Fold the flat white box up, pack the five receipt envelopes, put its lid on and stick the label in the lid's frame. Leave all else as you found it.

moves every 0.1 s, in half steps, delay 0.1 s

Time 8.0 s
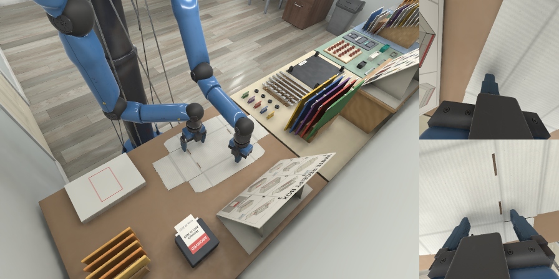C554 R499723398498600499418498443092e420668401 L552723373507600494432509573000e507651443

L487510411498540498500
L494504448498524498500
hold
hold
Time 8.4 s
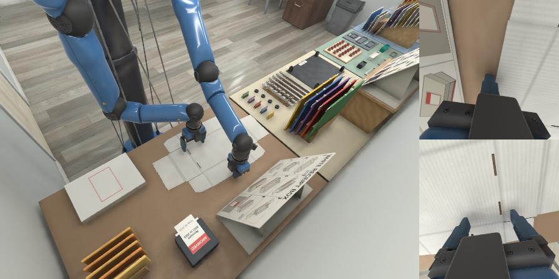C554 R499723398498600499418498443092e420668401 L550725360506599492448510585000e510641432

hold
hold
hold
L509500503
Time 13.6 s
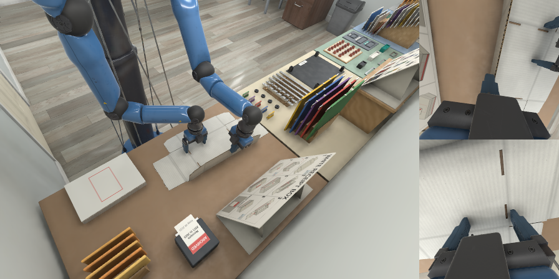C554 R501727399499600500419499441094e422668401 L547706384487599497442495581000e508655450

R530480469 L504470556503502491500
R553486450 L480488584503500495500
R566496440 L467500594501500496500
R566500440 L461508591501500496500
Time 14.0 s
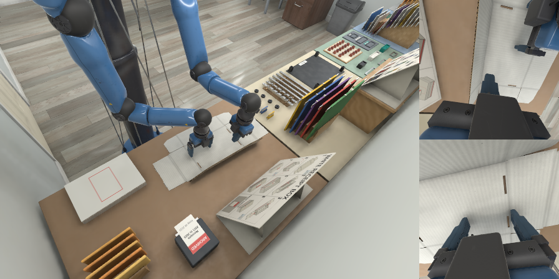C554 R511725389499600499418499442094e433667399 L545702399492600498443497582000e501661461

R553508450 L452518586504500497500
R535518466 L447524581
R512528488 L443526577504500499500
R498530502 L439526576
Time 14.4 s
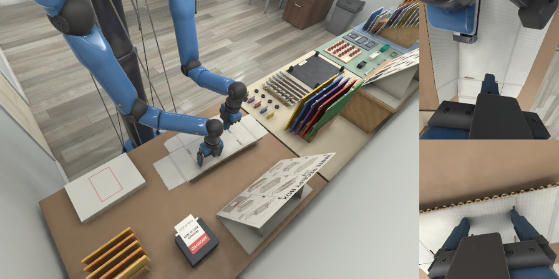C554 R520727381499600500418499442093e442664396 L534706417494600499442497582000e488667477

R491526505 L438528574502500498500
R491526505 L440530570
L438536556502500500500
L432542543504498499500
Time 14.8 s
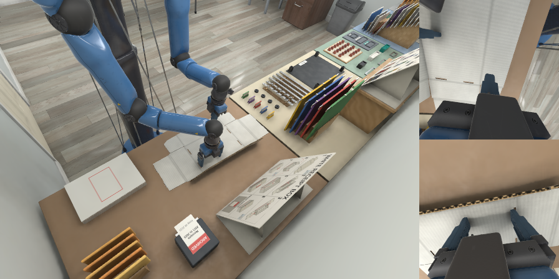C554 R520727381501600499418500442093e441664396 L519713432495600500442497582000e474668494

L427544529504496497500
L428546517502494498500
L433544510502494498500
L442538507502496498500
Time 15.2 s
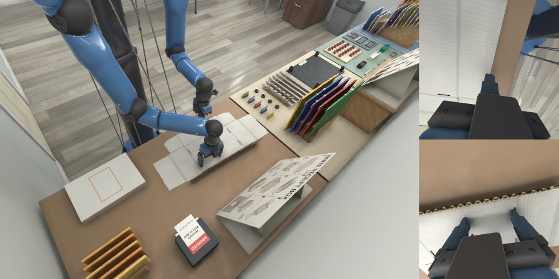C554 R520727381501600499418500442093e442664396 L505721437498600502440497580000e470666504

L466524503
hold
hold
hold
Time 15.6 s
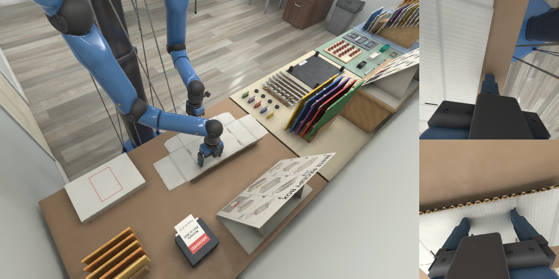C554 R520727381501600499418500442093e441664396 L499725438499600503439497579000e470665510

hold
hold
L503500495
L505500495
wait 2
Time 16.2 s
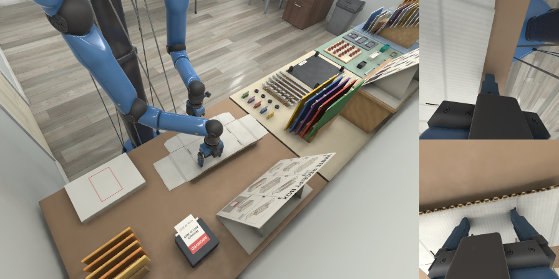C554 R520727381501600499418500442093e441664396 L499725437498600503439497579000e470665509

hold
L499512496500498500500
L499522494500496500500
L501518494
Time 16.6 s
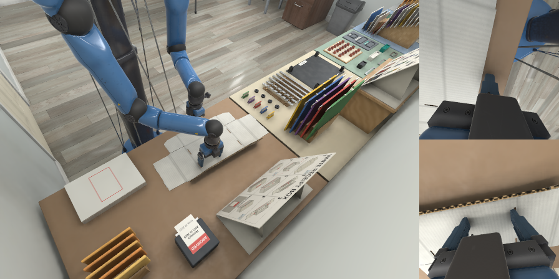C554 R520727381501600499418500442093e441664396 L499728436499600503437497578000e471665509

L504510497
L503508495
L505508495
L507508491
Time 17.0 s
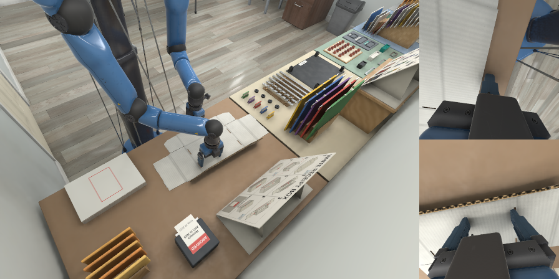C554 R520727381501600499418500442093e442664396 L499728436498600503437497578000e471666509

L510506486
L513506482
L514504486500500502500
L512498486493500507500
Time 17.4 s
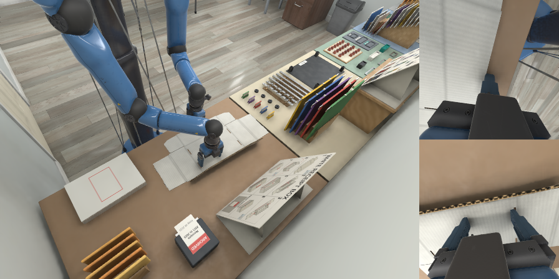C554 R520727381501600499418500442093e442664396 L500728435497600504438495578000e471666506

L512492486486498514500
L512486486479498519500
L512482486473500520500
L513478482470504515500
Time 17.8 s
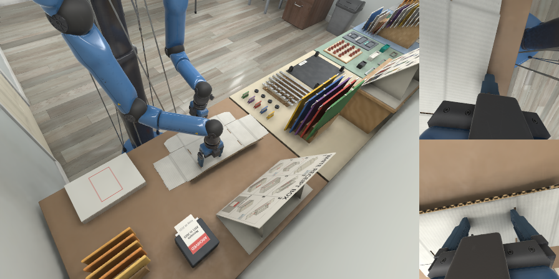C554 R520727381501600499418500442093e442664396 L500726435482598492438496579000e467666506

L515472480471508510500
L519466477478508503500
L522462472485506496500
L525462466489504494500
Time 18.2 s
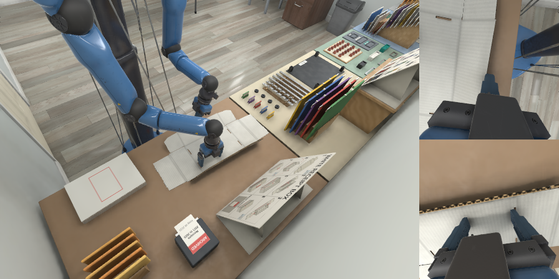C554 R520727381501600499418500443093e442664396 L501721433477595480443503582000e464665506

L529464461
L536470454
L543478447
L551490448
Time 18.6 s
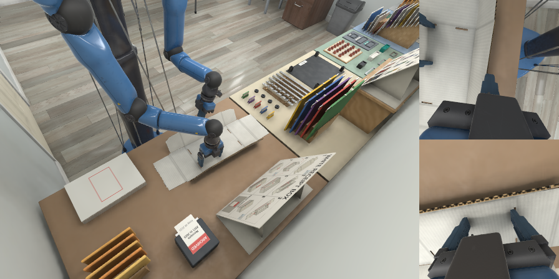C554 R520727381501600498418500443093e442664396 L507712425479595477444507582000e470667499

L554498454
L554504458
L552510458498500498500
L548516458
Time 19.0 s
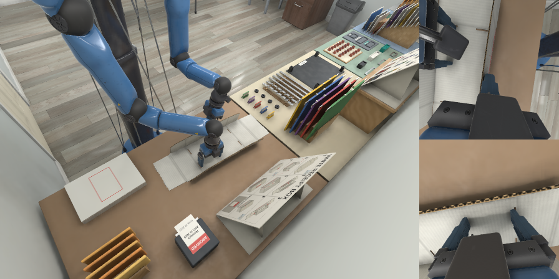C554 R520727381501600499418500443093e442664396 L516712417478595477444507583000e476668491

L544522459
L537528464
L528530472
L519520481
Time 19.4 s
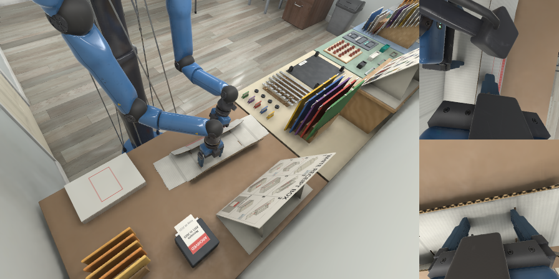C554 R520727381501600499418500443093e442664396 L523717410478595477444507583000e484668482

L514514486
hold
hold
hold
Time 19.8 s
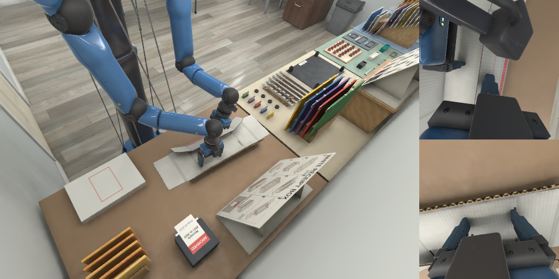C554 R520727381501600499418500443093e442664396 L524718409478595477444507583000e485668482

L499486506499500494500
L487466524503500491500
L475464538508500487500
L467474551511498482500
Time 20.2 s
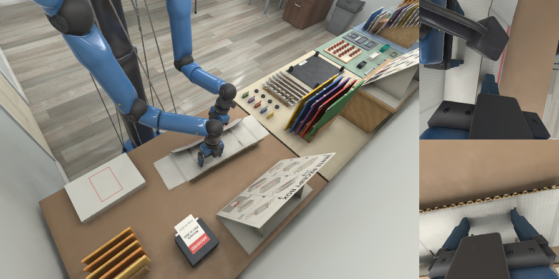C554 R520727381501600499418500443093e442664396 L521712414484597480444508583000e480668486

L475492564514496484500
L491510572514494486500
L512522579514494488500
L532526582515496490500
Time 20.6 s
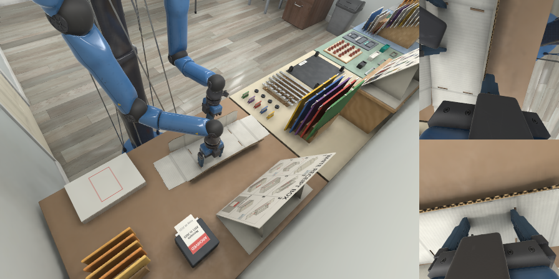C554 R520727381501600499418500443093e442664396 L518713429496599490442506581000e472668497

L552530577513498492500
L565532569511500494500
L572532564510500497500
L575530558
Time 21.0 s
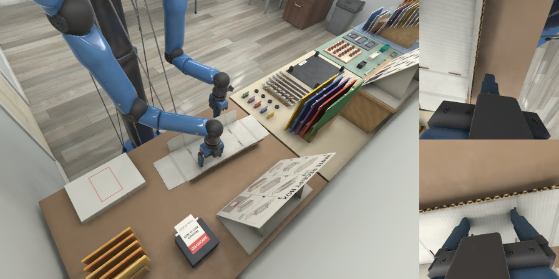C554 R520727381501600499418500443093e442664396 L531720445500600498441502581000e469667496

L570528552504500499500
L559524544504500499500
L536514527
hold
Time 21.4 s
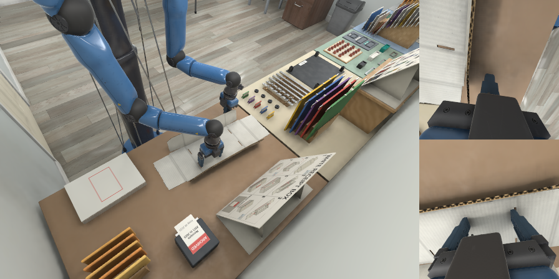C554 R520727381501600499418500443093e442664396 L542724454500600499441501581000e472668492

hold
hold
L531502465500502500500
L556502431500504500500
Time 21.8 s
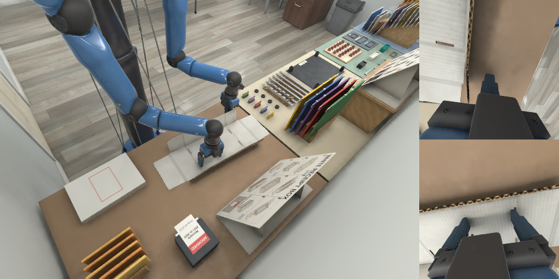C554 R520727381501600499418500443093e442664396 L545725452500600499442501581000e475668490

L557500411
L538502405
L502500403
L463500400
